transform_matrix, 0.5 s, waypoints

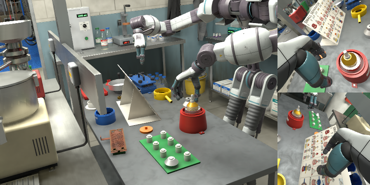R 571 -279 302, 0 0 -100, 50 86 0, 26, tips 22 26 153, 22 90 155, 9 54 92. L 570 238 208, 0 0 -100, -49 87 0, 69, tips 22 -13 153, 34 -102 155, 9 -103 154. Base. Camera 1265 1349 716, -35 -88 -34, -91 40 -9
right matrix: -0.865 0.502 0.002 0.571 0.502 0.865 -0.004 -0.279 -0.003 -0.003 -1.000 0.302; gripper: 0.026; thumb: 0.022 0.026 0.153; index: 0.022 0.090 0.155; middle: 0.009 0.054 0.092
left matrix: -0.872 -0.490 0.001 0.570 -0.490 0.872 -0.004 0.238 0.000 -0.004 -1.000 0.208; gripper: 0.069; thumb: 0.022 -0.013 0.153; index: 0.034 -0.102 0.155; middle: 0.009 -0.103 0.154
base: 0.000 0.000 0.000

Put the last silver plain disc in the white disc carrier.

right matrix: -0.865 0.502 0.001 0.571 0.502 0.865 -0.004 -0.279 -0.003 -0.003 -1.000 0.302; gripper: 0.027; thumb: 0.022 0.025 0.153; middle: 0.009 0.054 0.093
left matrix: -0.785 -0.620 0.006 0.704 -0.620 0.785 -0.007 0.359 -0.001 -0.009 -1.000 0.155; index: 0.034 -0.103 0.155; middle: 0.009 -0.102 0.154
